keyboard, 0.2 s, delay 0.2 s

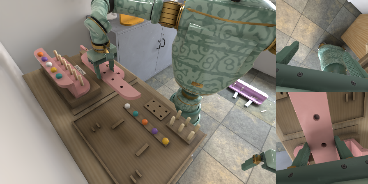R -127 422 499, 0 100 -1, -73 -1 -69, 58. L 453 527 120, 0 100 0, -91 0 42, 110. Base. Camera 638, 3 74 68, 100 -5 0

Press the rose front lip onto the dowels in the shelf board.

R> a24 w42 x10
